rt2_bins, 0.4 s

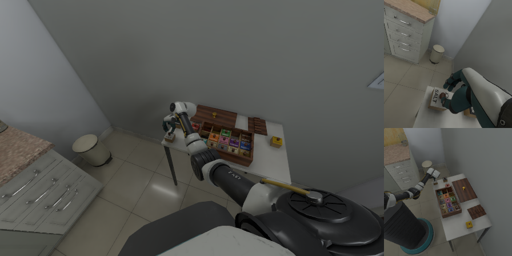R 624 -80 85, -9 19 -98, 79 61 4, 21, tips 14 29 124, 24 65 125, 6 65 125, -10 40 66, -22 39 60. Base. Camera 69 -30 699, 63 -23 -74, -35 -94 0

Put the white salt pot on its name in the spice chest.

0 128 128 126 128 128 129 200 128 128 128 128 128 128 128 128 128 128 128 128 128 128 128 128 128 128
